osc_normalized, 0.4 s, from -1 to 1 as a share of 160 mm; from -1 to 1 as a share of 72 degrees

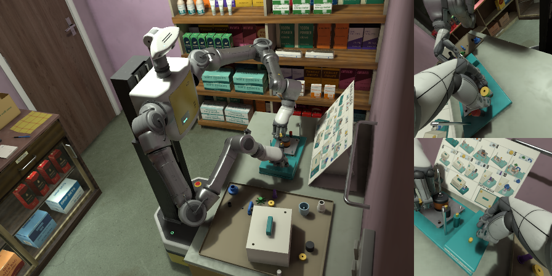R 537 -37 62, 2 30 -95, 98 20 8, 5, tips 17 40 134, 26 61 136, 7 61 134, -11 44 71. L 505 159 52, 0 0 -100, 20 98 0, 32, tips 15 -27 134, 25 -74 136, 7 -75 135, -11 -43 71. Base. Camera 832 -1061 1168, -39 65 -65, 91 37 -18

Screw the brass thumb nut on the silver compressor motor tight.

[-0.004, 0.003, -0.056, 0.000, 0.000, 0.000, 0.91, 0.000, 0.000, 0.000, 0.000, 0.000, 0.000, 0.000, 0.000, 0.000, 0.000, 0.000, 0.000, -0.001, 0.003, 0.001, 0.000, 0.000, 0.000, 0.39, 0.000, 0.000, 0.000, 0.000, 0.000, 0.000, 0.000, 0.000, 0.000, 0.000, 0.000, 0.000, 0.000, 0.000, 0.000]
